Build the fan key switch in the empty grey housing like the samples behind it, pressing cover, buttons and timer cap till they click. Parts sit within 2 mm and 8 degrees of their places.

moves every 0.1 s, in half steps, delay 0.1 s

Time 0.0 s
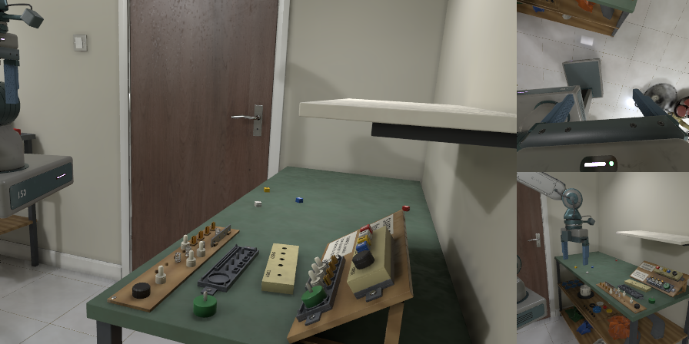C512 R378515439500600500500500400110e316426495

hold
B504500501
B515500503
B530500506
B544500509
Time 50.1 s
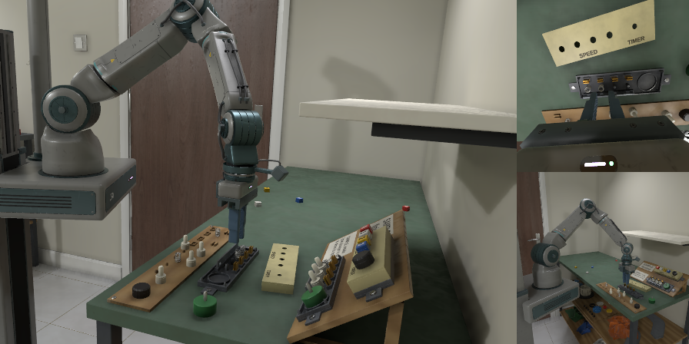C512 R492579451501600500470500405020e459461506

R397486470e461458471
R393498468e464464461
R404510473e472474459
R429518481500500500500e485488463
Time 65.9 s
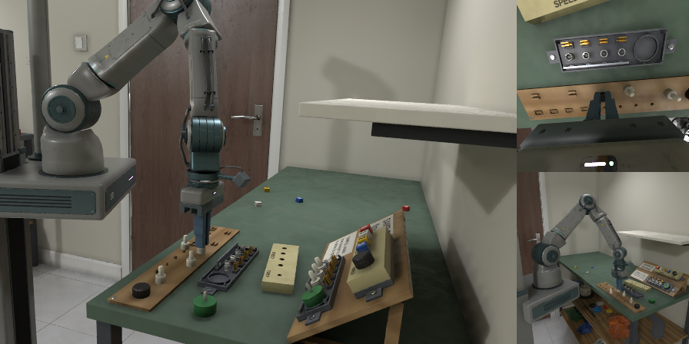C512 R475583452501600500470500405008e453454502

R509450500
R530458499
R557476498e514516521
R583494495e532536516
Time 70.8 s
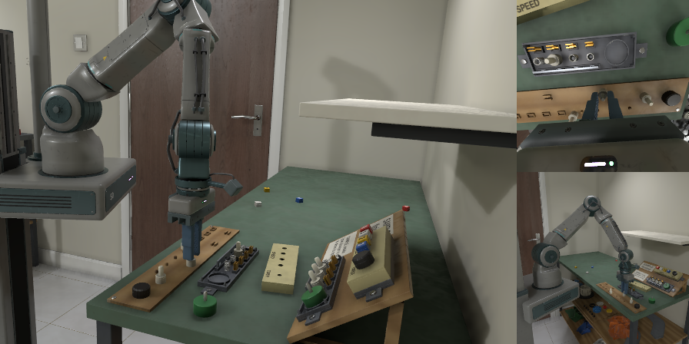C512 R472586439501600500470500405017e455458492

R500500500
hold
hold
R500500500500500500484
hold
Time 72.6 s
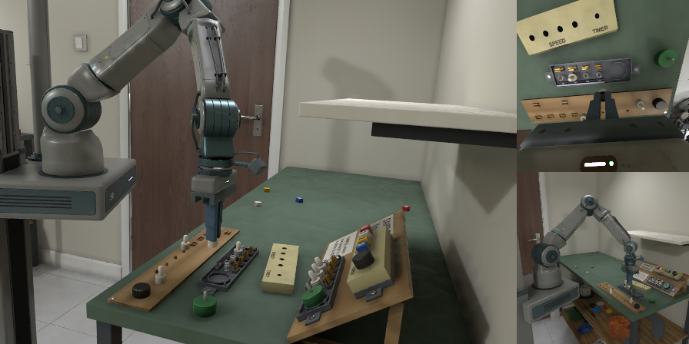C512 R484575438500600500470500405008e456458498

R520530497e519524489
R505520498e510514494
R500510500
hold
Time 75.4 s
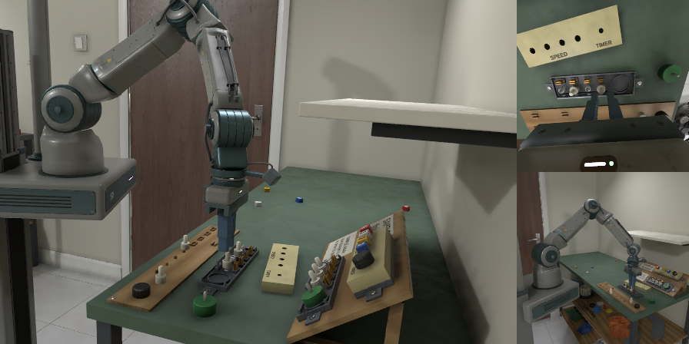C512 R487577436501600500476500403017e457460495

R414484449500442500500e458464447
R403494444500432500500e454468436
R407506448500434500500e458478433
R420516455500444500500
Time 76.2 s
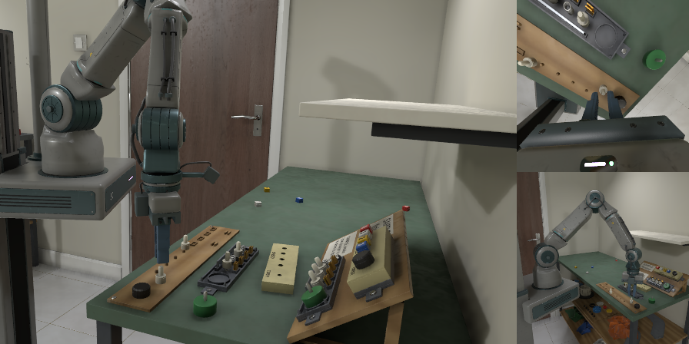C512 R461580420502600500537500407017e445453475

hold
hold
hold
R500512500
R500526500
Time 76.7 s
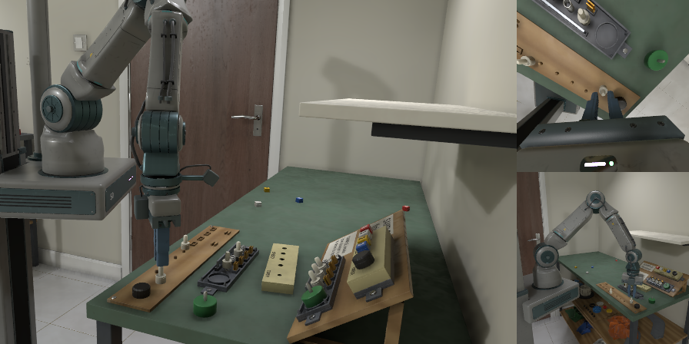C512 R461580420502600500538500407017e445454475

R500530500
R500524500
R500512500
hold
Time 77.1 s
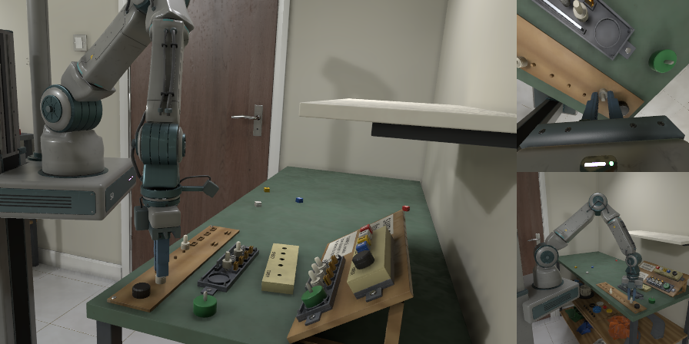C512 R461586420501600501538500407017e447457472

hold
R500500500500500500484
hold
hold
hold
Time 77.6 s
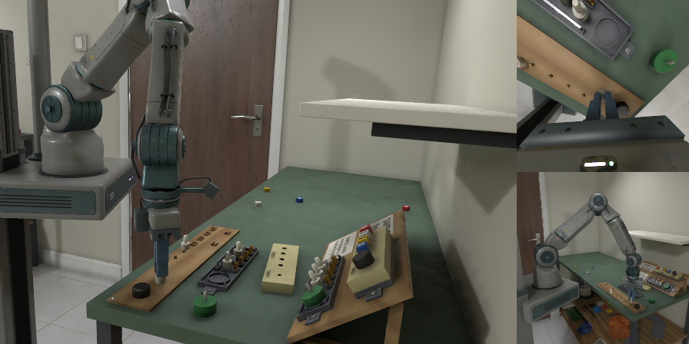C512 R461586420502600500538500407008e447457472

R500498500
R500486500
R500472500
R500456500
R503448504499498502500
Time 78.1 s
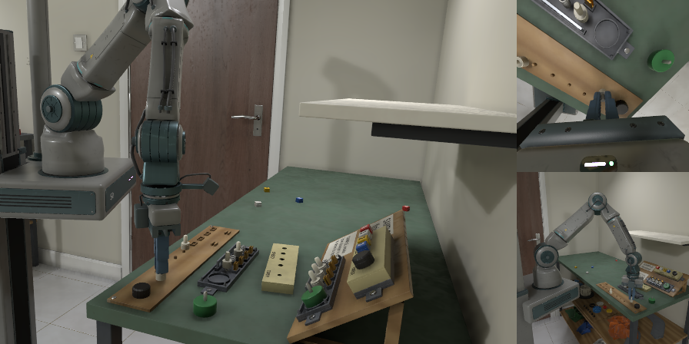C512 R461582420502600500538500407008e445454474

R520450517500494500500
R542460533500488500500
R567472550500478500500e510492550
R584482563500472500500
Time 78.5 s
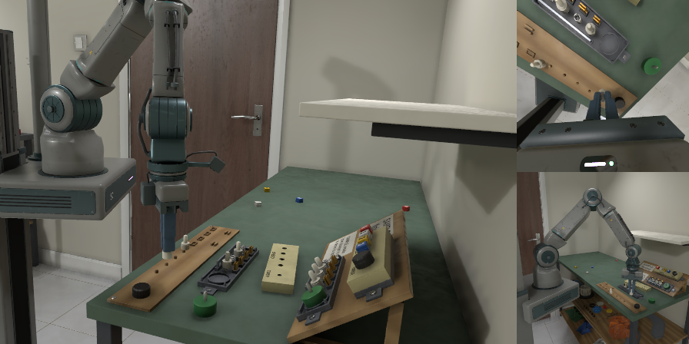C512 R465574423502600500541500409008e443450479

R594494571500468500500
R594502571500470500500
R583512562500474500500
R567518550501480498500
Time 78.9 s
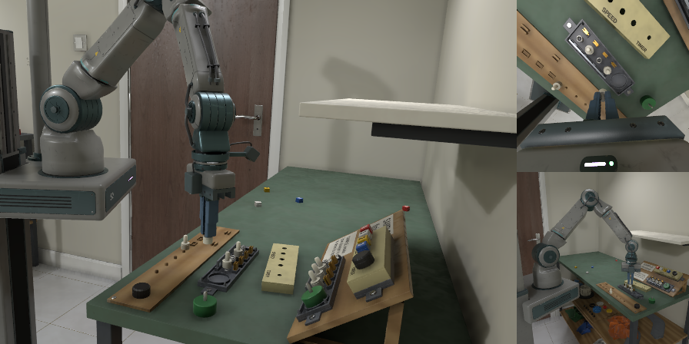C512 R485572439501600500561500421008e449452491

R541528530501488498500
R520536514
R506538505500498500500e521522498
R502530501
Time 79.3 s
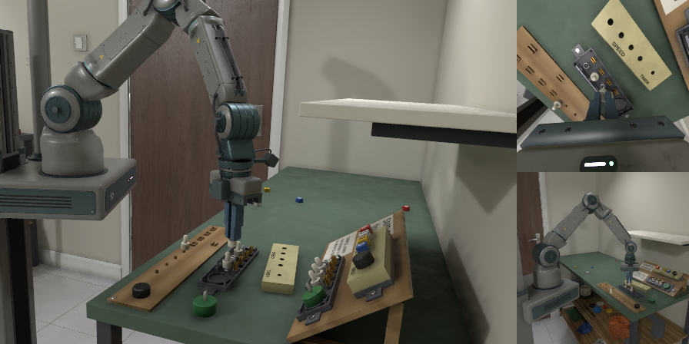C512 R492577444501600501567500425008e452455491

R500516500
R500506500
hold
hold
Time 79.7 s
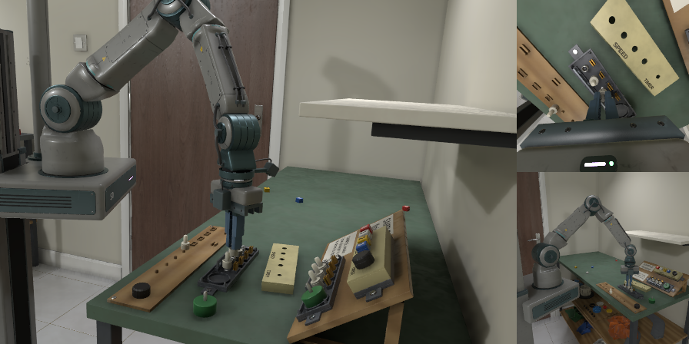C512 R492581445501600501567500426008e454458491

R498502499
R498506499
R500510500
R500512500
R500516500
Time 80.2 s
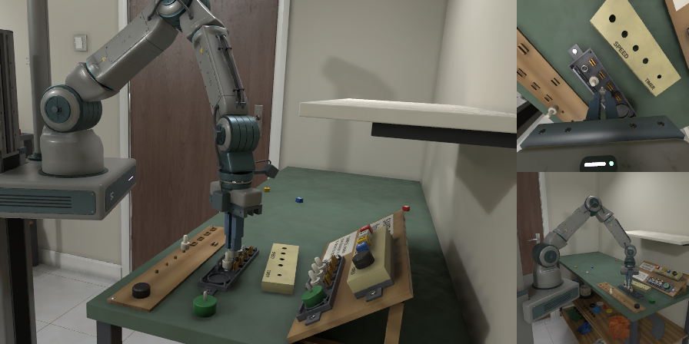C512 R492582445501600501567500426008e455458491

R500520500
R502522501
hold
hold
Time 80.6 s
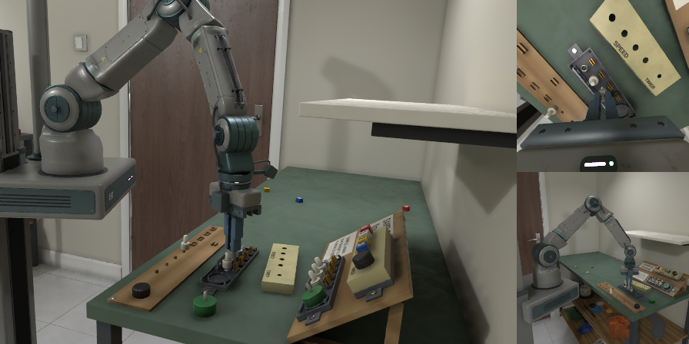C512 R492582444502600501567499426008e455458490

hold
R502510501502500501510
R502504501502500501506
R503506499
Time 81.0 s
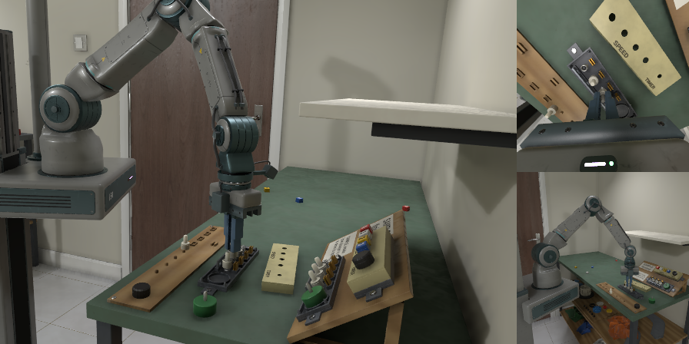C512 R492583445501600501567500426018e455459490

R500502500
R499506502
R500508500
R500506500
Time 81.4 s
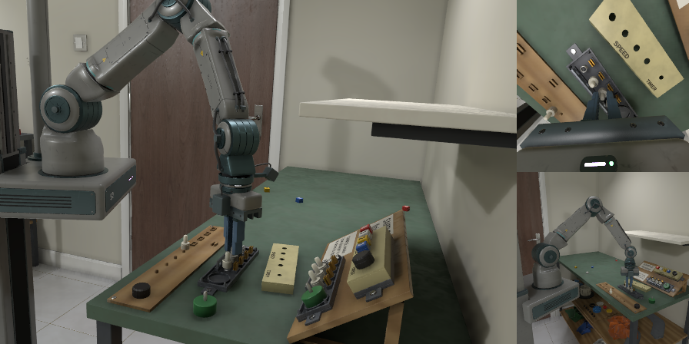C512 R492584445501600501567500426014e455459490

hold
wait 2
R500500500500500500503
hold
R500494500
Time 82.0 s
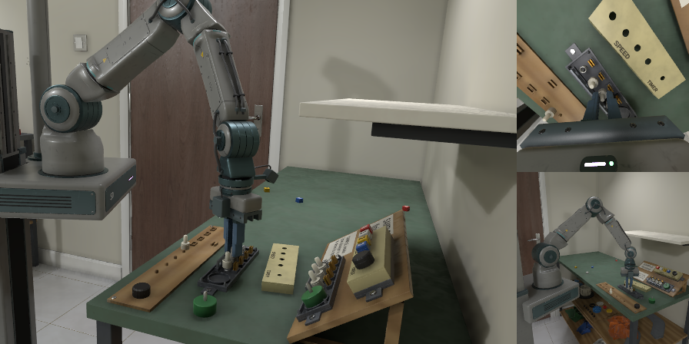C512 R492585445501600501567500426015e456459489

R500480500
R496468503
R492462507
R473466518
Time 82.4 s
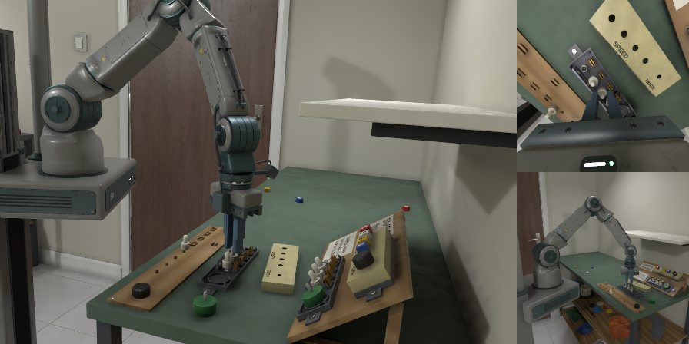C512 R492581445501600501567500426017e454457490

R445470533
R420482547e454452528
R406492557
R408506556499500502500
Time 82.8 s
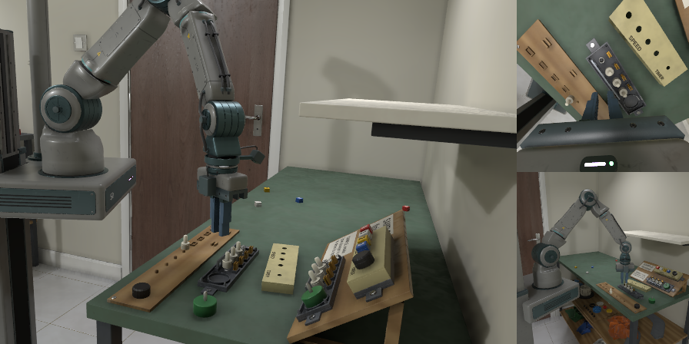C512 R482575450502600501567500426017e446449494

R420516547
R445522533
R471524517
R490520506
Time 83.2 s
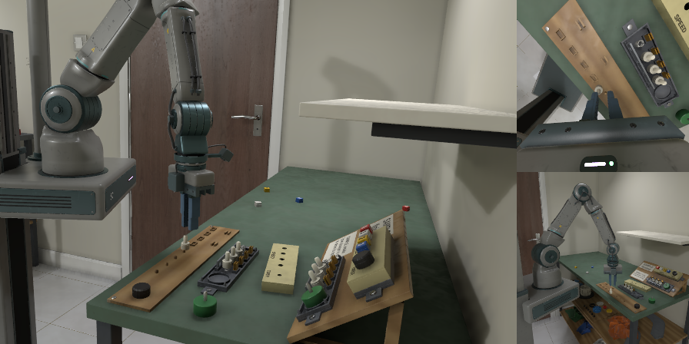C512 R466578459501600500567499425017e439443496

hold
hold
hold
R500512500
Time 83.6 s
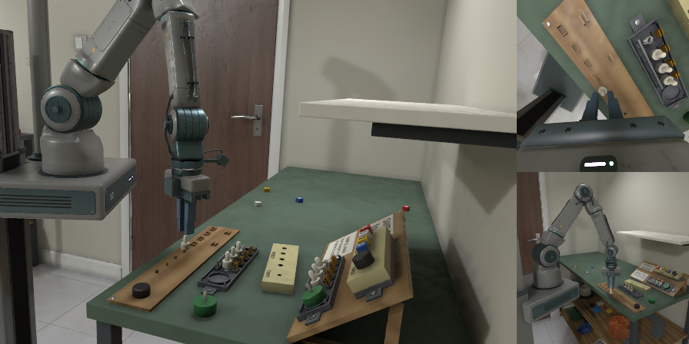C512 R465580460501600500567500425017e440444494

R500526500
R500530500
R500524500
R500512500
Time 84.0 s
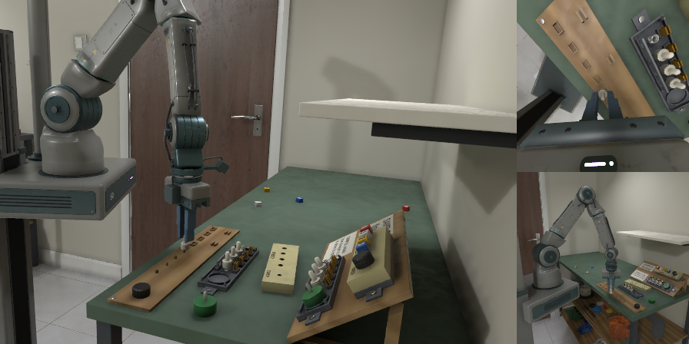C512 R465585460501600501567500425017e443446492

hold
hold
hold
R500500500500500500484
hold
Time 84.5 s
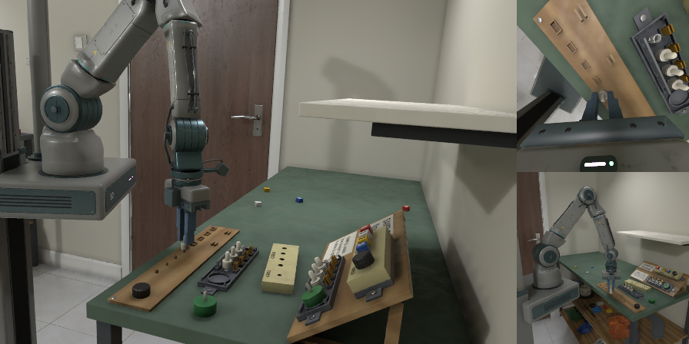C512 R465586460501600500567500425017e444447491

hold
hold
R500492500
R500478500
R500462500
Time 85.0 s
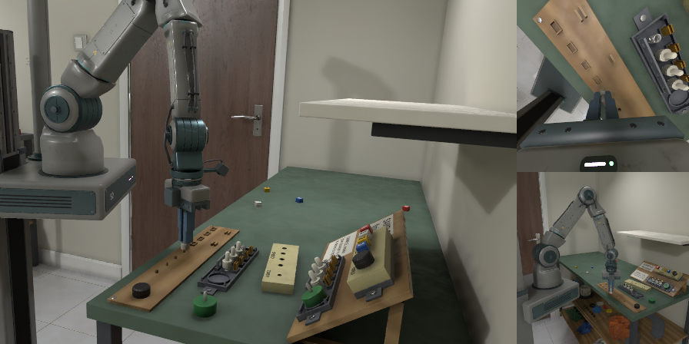C512 R465586460501600500567500425008e443447491

R500448500
R518446500
R547452497e496492538
R581468494e523514534
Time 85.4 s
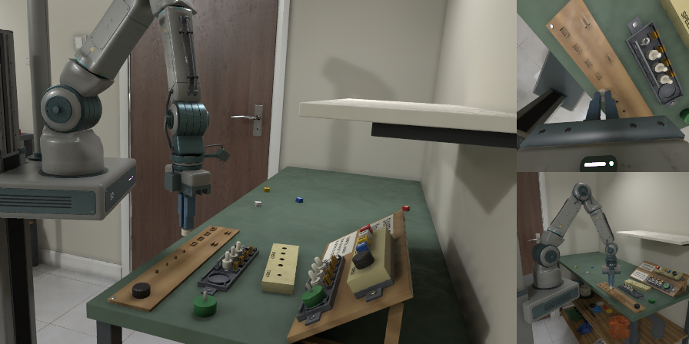C512 R466576460501600500567500425008e438442496

R609482493e544532525
R616496492e554542514
R606510494e555546506
R579524495e547544500
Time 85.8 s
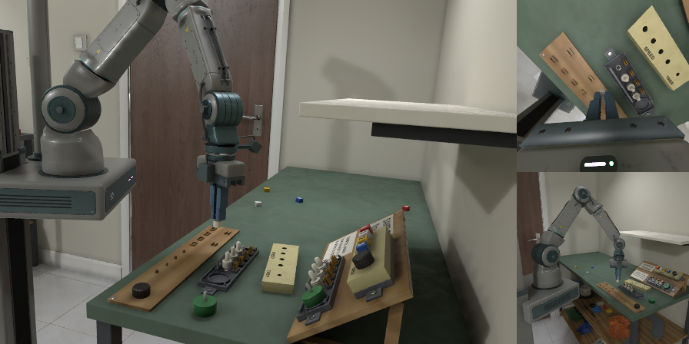C512 R485572459500600501567500426008e445447502

R547536497
R519540498
R504536500
R501524498
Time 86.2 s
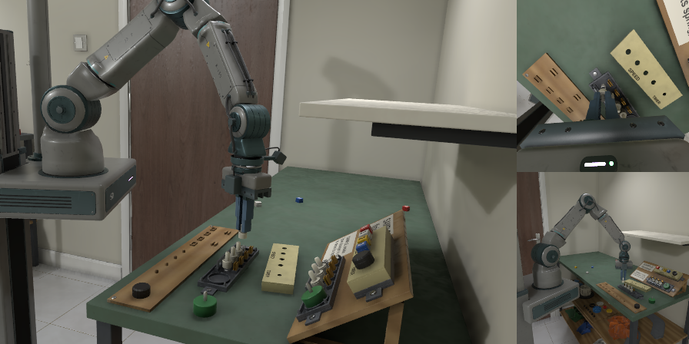C512 R497578459500600501567500426008e453455501

R500512500
hold
hold
hold
hold
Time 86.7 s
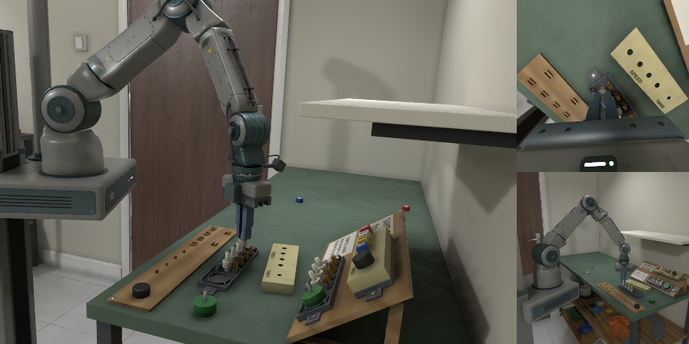C512 R497581459501600501567500426008e455457500

R500502500
R500506500
R502510501
R500510500
R499512502
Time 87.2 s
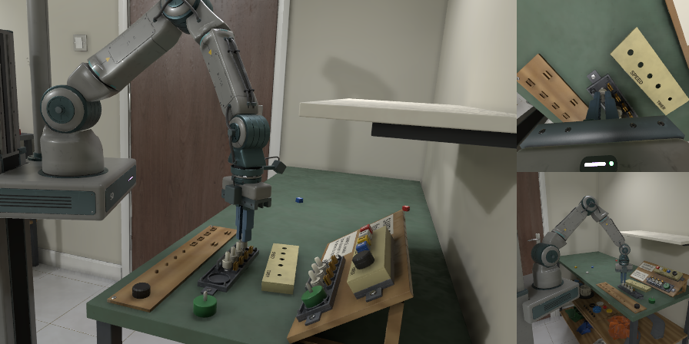C512 R497583459501600501567500426008e455457500

R497514501
R500510500
hold
hold
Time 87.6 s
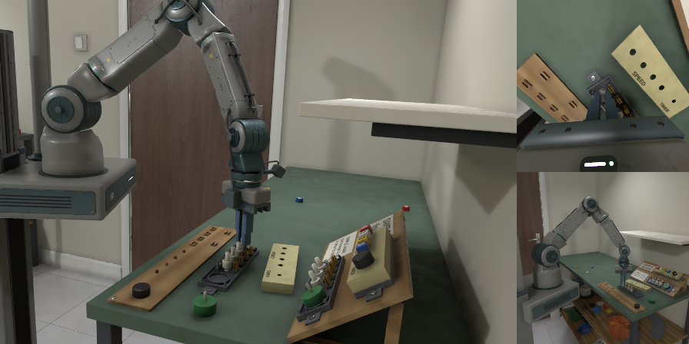C512 R497585459501600501567500426008e456459499

hold
R500500500500498500540
R500500500500498500540
R500500500500500500525
hold
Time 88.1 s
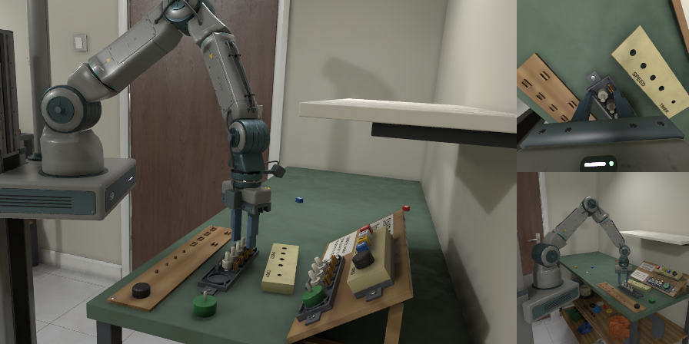C512 R497585459501600501567500426048e456459499

R500492500
R500478500
R498466495
R496464487
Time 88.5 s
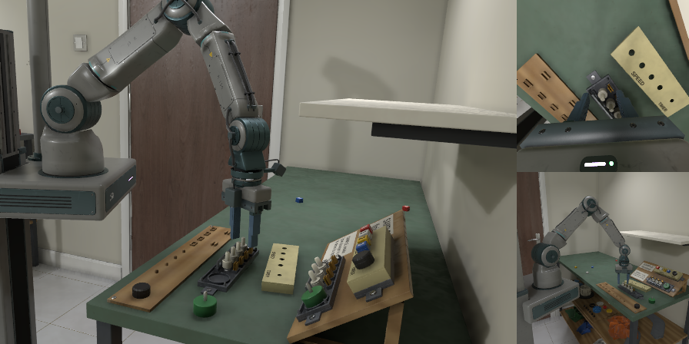C512 R497583459501600501567500426050e455458500

R492470462500498500500
R485476429500494500500e492496467
R475484400500492500500e496504446
R472488383500490500500e497510431
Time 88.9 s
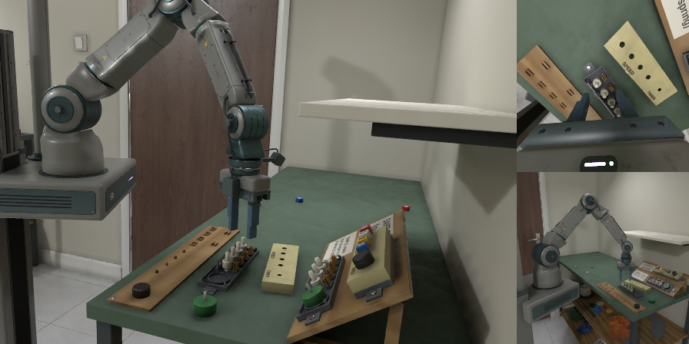C512 R495577452501600501568500427050e453455497

R472494375500488500500e497516422
R471498373500488500500e496524419
R470504374500488500500e496528419
R471508377500488500500
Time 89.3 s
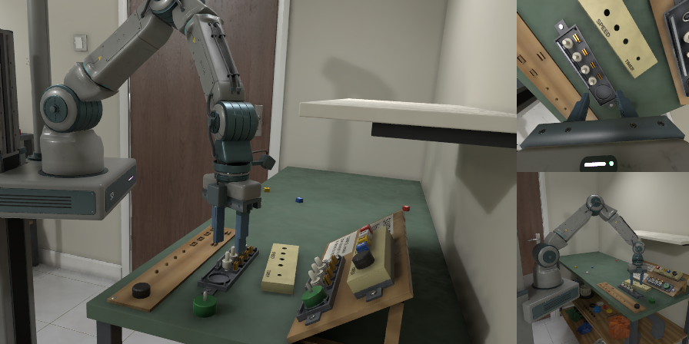C512 R489575424501600501574500433050e452460478

R475512391498490499500
R479516409498494499500
R484518438500496500500
R492520467
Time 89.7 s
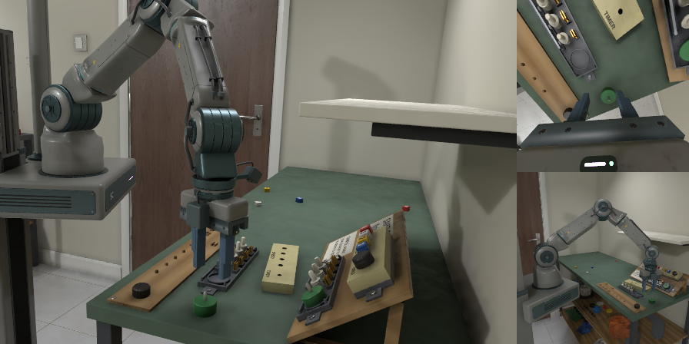C512 R485578403501600501578499438050e451467464

R497516487
R499510497498500499500
hold
R500500500
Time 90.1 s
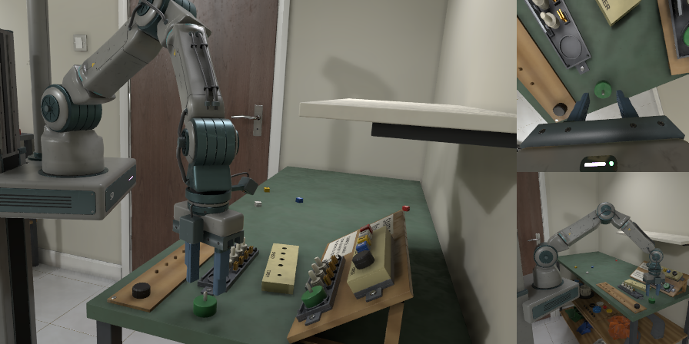C512 R484581400501600501579500439050e451468462

hold
hold
R500512500
R500526500
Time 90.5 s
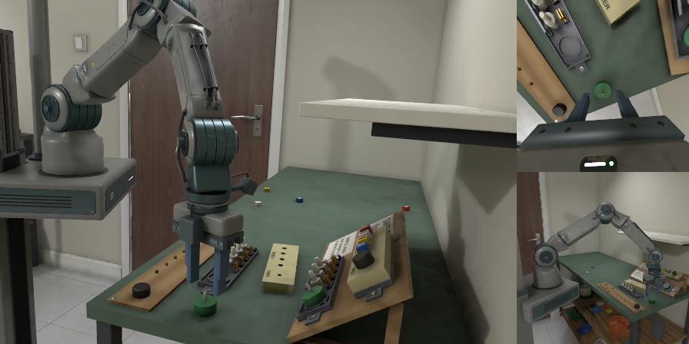C512 R484581400501600500579499438050e452469462

R502534501
R502532501
R500526500
R500520500
